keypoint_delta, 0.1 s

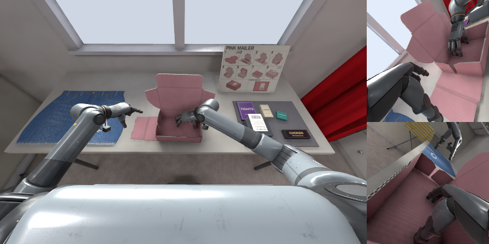R 19 651 378, -1 100 5, -98 -2 21, 89, tips 17 -6 124, 28 99 125, 6 100 124, -17 99 121. L -279 555 370, 11 99 13, -61 17 -78, 68, tips 17 11 122, 29 -104 124, 6 -44 75, -13 -40 67. Base. Camera 668, 0 85 53, 100 0 0

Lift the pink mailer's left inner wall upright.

R500515501488499499517501493t501510502i500500500m500501501r500500500 L497508505500500505503502491t500497501i500502501m500500500r500500500 B500500500
